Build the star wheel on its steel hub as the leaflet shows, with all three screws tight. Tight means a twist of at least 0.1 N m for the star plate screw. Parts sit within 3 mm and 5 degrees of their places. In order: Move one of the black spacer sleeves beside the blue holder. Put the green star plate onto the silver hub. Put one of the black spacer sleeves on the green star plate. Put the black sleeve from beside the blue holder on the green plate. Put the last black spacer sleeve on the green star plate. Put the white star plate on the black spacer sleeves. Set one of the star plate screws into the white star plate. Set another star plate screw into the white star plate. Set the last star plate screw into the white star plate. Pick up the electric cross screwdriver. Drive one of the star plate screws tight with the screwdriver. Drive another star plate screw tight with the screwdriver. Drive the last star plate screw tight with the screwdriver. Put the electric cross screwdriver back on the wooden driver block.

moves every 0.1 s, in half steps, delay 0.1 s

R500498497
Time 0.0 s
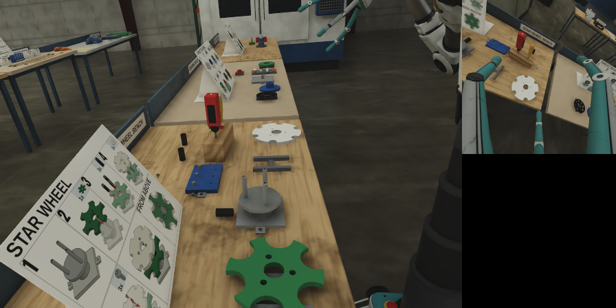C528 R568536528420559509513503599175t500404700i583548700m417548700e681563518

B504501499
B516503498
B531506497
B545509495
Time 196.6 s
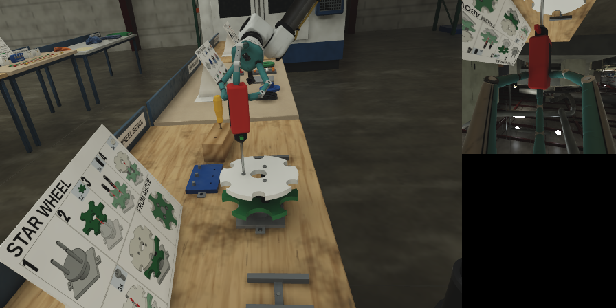C528 R498549415479529407583454467040t500472701i527516698m484512696e588475498

R502496497
hold
hold
hold
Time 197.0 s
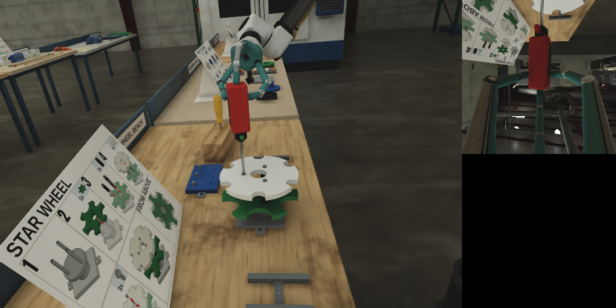C528 R498548415480529406583454468040t500472701i527516698m484512696e588475498

R502498497500496500500
R501498498500492500500
R500498497500490500500
R500496497
R502494497500496500500
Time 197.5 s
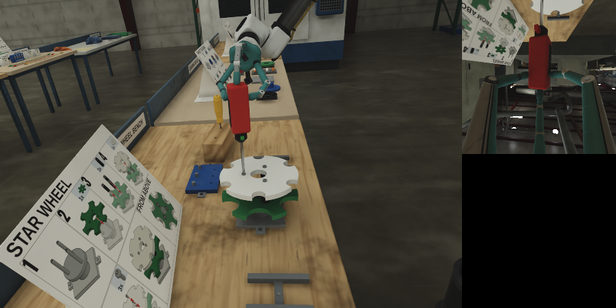C528 R498549415483529406584454471040t500472701i527516698m484512696e585475496

hold
hold
hold
R508498496502534501500e568506536
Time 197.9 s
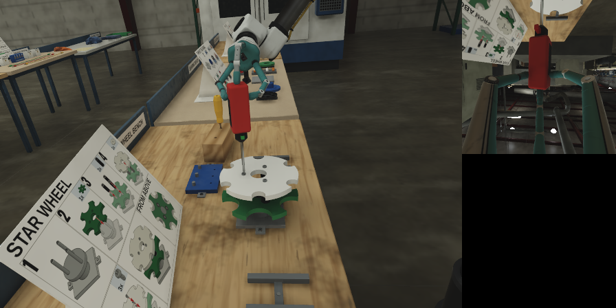C528 R498548415485529406584454472040t500472701i527516698m484512696e584475496

R518498493502560501500e626518563
R525496494500556500500e614516554
R521492496500528500500e554502521
Rt500514497i480492495m508496497e509496502
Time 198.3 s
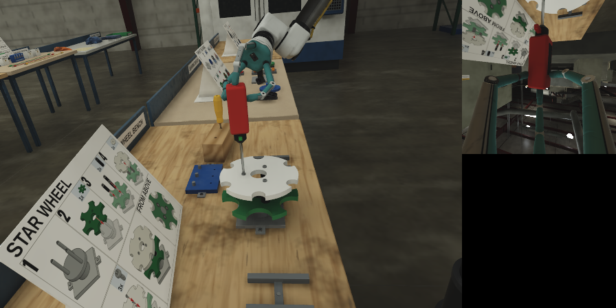C528 R499549415462529412575454452041t500470702i528515698m485511695e599476503

Rm508495497
Rt500513497i478491495m509494496
Rt500512497
hold
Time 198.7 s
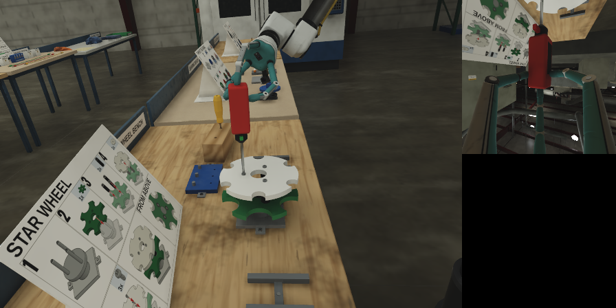C528 R499549415460529413574454450041t500471702i529516698m486511695e600475503

Rm509494497
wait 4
R500494500
hold
hold
hold
